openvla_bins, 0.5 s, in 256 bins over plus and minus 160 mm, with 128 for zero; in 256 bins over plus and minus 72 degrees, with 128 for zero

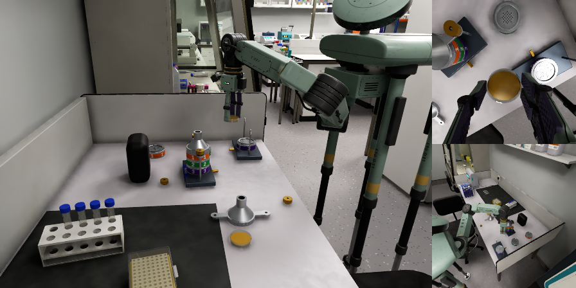R 56 -108 1116, -2 93 37, 50 -31 81, 54. Base. Camera 1312, 1 -93 -38

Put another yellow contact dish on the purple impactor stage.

173 149 205 128 128 128 108 128 128 128
